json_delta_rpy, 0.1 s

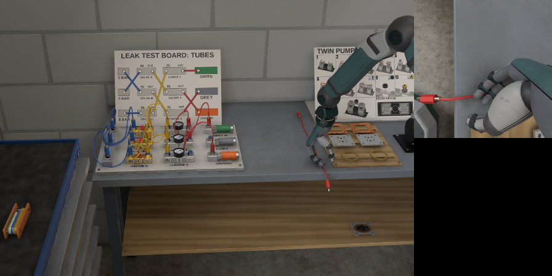R 323 -391 827, -44 40 -81, 59 -55 -59, 25, tips 15 26 124, 24 66 125, 7 67 125. Base. Camera 837 1035 1797, -6 -85 -52, -100 7 0

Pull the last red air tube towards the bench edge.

{"arm": {"position": {"x": 0.9, "y": 1.4, "z": 7.2}, "grip": 0.29}}
